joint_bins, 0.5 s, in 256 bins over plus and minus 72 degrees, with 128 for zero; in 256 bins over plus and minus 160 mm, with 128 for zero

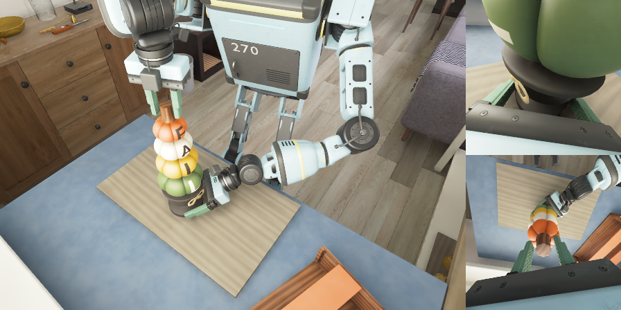R joints 135 11 -92 63 -74 101 45, 577 -62 360, 1 -1 -100, -15 99 -1, 41. L joints 76 23 -82 84 -148 15 24, 574 -57 28, 51 -75 -42, -83 -55 -1, 100. Torso joints 419. Base. Camera 999 264 759, -64 -26 -73, -37 93 -1

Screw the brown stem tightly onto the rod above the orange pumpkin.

124 129 136 129 122 131 23 95 128 128 128 128 128 128 128 209 128 128 128 128
